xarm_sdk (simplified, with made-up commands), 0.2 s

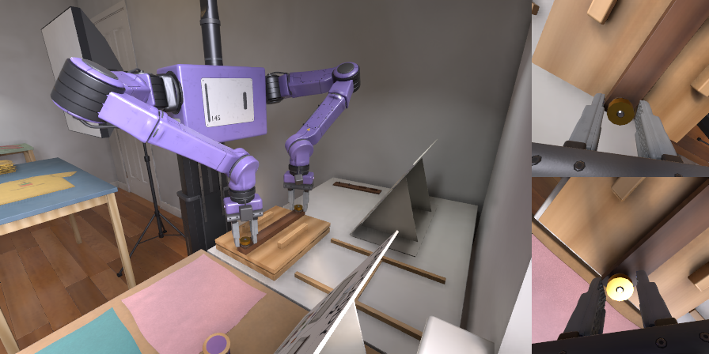R 366 -145 852, 0 0 -100, 43 90 0, 38. L 331 118 851, -1 0 -100, -86 -50 0, 38. Base. Camera 873 -506 1239, -71 63 -32, 67 74 -3
right.set_servo_cartesian([366.5, -144.7, 851.8, 179.9, 0.1, 154.5])
right.set_gripper_position(345)
left.set_servo_cartesian([330.7, 117.6, 850.8, 179.9, 0.4, -59.7])
left.set_gripper_position(344)
base.move(0.0, 0.0, 0.0)

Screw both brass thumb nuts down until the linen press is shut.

right.set_servo_cartesian([366.6, -144.7, 851.7, 179.9, 0.0, 185.0])
left.set_servo_cartesian([330.0, 118.1, 850.7, 179.9, 0.4, -29.2])
